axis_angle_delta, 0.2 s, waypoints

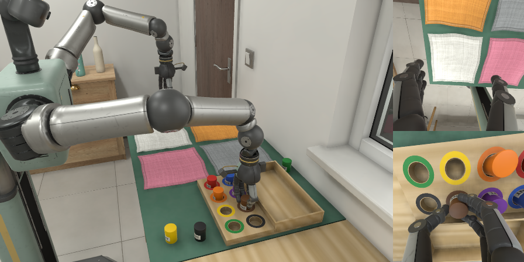R 654 -249 57, 0 0 -100, 0 100 0, 32, tips 0 -25 145, 23 8 146, 0 24 147, -23 9 147. L 520 355 227, 0 0 -100, 0 -100 0, 126, tips 0 76 145, 23 -74 147, 0 -74 147, -23 -74 147. Base. Camera 298 -966 721, 23 86 -46, 96 -27 -2

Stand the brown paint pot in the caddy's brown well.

right position: 0.0 0.0 0.0; gripper: 1.7; thumb: 0.0 0.9 -0.2; index: 0.0 -0.2 -0.1; middle: 0.0 -0.7 -0.2; ring: 0.0 -0.5 -0.2
left position: 0.0 0.0 0.0; rotation: 0.43 -0.90 0.05 0.1
base: 0.1 0.0 0.0
